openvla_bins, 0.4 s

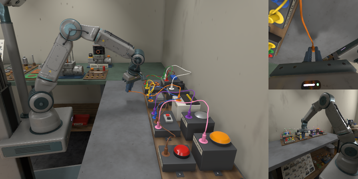R -35 0 1123, -25 77 59, -71 27 -65, 10. Camera 495, 0 -93 -37

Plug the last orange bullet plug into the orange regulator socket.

117 121 95 75 118 49 0
